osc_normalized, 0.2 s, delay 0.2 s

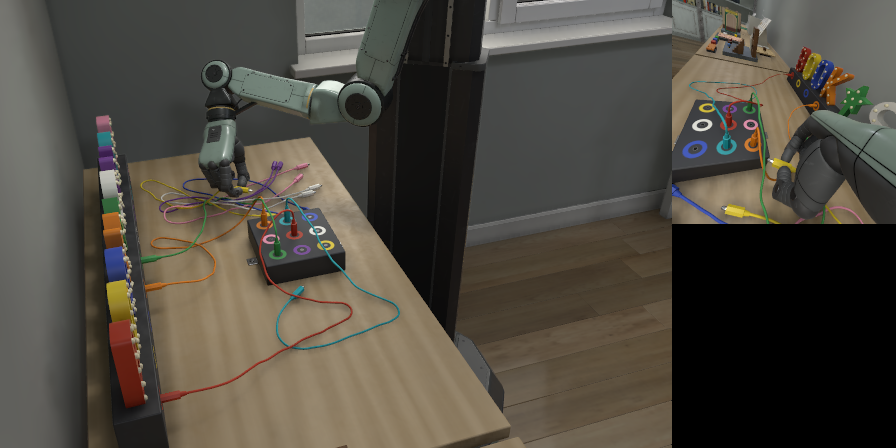R 171 -365 95, 0 28 -96, 100 -3 -1, 0, tips 21 42 129, 25 67 131, 8 54 75, -14 52 67. Base. Camera 1377 190 840, -81 -22 -53, -26 97 -1

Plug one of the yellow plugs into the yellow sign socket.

[0.095, -0.133, 0.161, 0.096, 0.001, -0.190, 1.00, 0.000, 0.006, -0.003, 0.000, 0.000, 0.000, 0.000, 0.000, 0.000, 0.000, 0.000, 0.000, 0.000, 0.000, 0.000]
